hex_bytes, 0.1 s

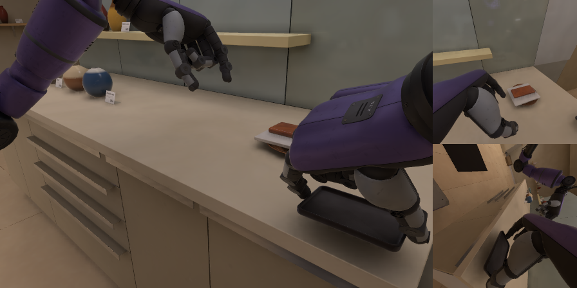R 200 275 396, 37 83 42, -75 0 66, 104, tips 26 -11 218, 26 159 219, 11 78 111, -18 73 99, -38 73 90. L -20 137 766, 40 84 -37, -67 0 -74, 62, tips 26 -21 217, 26 -143 219, 11 -76 130, -17 -71 115, -37 -68 104. Camera 334, -1 39 92, 100 2 0

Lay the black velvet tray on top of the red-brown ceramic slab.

7D48217FD80080080079180080080080080080080080080080280F7F77F38087F1800800800800800800A19800800800800800800800800800800800800800800800
